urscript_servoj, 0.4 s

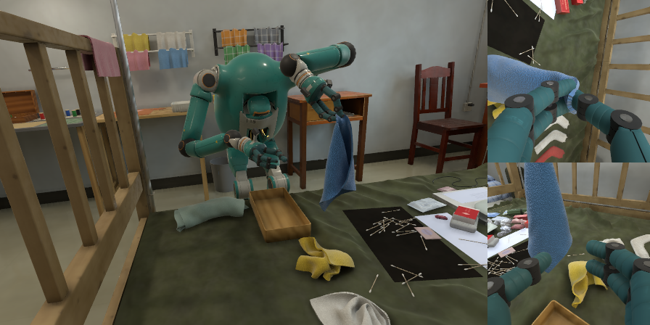R joints 40 29 -19 115 13 -32 104, 594 -68 290, 83 51 -21, 52 -85 1, 36, tips 0 -27 145, 12 26 146, -12 26 146. L joints 129 40 -86 83 51 -93 -94, 708 84 449, 68 36 -64, 66 8 74, 0, tips 0 6 145, 12 -1 146, -12 -2 146. Torso joints 301. Base. Camera 1448 -365 597, -93 19 -32, 22 97 -6
servoj([0.6955, 0.5069, -0.3383, 2.0090, 0.2223, -0.5658, 1.8224]) # right
rq_move(182) # right
set_thumb([0.000, -0.027, 0.145]) # right
set_index([0.012, 0.026, 0.146]) # right
set_middle([-0.012, 0.026, 0.146]) # right
servoj([2.2432, 0.6920, -1.4950, 1.4405, 0.8898, -1.6151, -1.6443]) # left
rq_move(255) # left
set_thumb([0.000, 0.006, 0.145]) # left
set_index([0.012, -0.001, 0.146]) # left
set_middle([-0.012, -0.002, 0.146]) # left
set_torso([0.301])
set_base([0.000, 0.000, 0.0000])

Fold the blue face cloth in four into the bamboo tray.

rq_move(181) # right
set_middle([-0.012, 0.027, 0.146]) # right
servoj([2.1979, 0.7180, -1.3792, 1.3950, 0.9514, -1.5885, -1.4759]) # left
set_thumb([0.000, -0.024, 0.125]) # left
set_index([0.012, 0.023, 0.132]) # left
set_middle([-0.012, 0.021, 0.132]) # left
set_base([0.000, 0.000, 0.0001])
